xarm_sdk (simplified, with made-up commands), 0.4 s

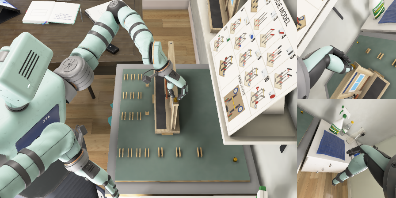R 430 -54 282, 0 0 -100, 100 0 0, 81, tips 13 -10 103, 18 89 104, 3 90 105. L 428 393 231, 0 0 -100, -96 -29 0, 9, tips 13 -29 105, 18 -50 105, 3 -50 105. Base. Camera 746 -316 1106, -34 56 -76, 85 53 0
right.set_servo_cartesian([430.2, -54.2, 282.3, -179.9, -0.1, 90.0])
right.set_gripper_position(850)
right.move_thumb(12.6, -10.3, 103.3)
right.move_index(17.8, 89.0, 104.3)
right.move_middle(3.4, 89.6, 105.3)
left.set_servo_cartesian([427.7, 393.1, 230.7, 179.9, -0.1, -73.2])
left.set_gripper_position(91)
left.move_thumb(12.8, -28.9, 104.8)
left.move_index(17.8, -50.2, 105.3)
left.move_middle(3.2, -50.0, 105.3)
base.move(0.0, 0.0, 0.0)

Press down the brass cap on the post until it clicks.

right.set_servo_cartesian([430.2, -54.1, 282.1, -179.8, -0.1, 90.0])
left.set_servo_cartesian([427.6, 392.9, 228.2, 179.9, -0.1, -73.2])
left.set_gripper_position(0)
left.move_thumb(12.9, -36.7, 104.9)
left.move_index(17.8, -42.2, 105.4)
left.move_middle(3.2, -41.8, 105.4)
base.move(0.2, -0.1, 0.0)
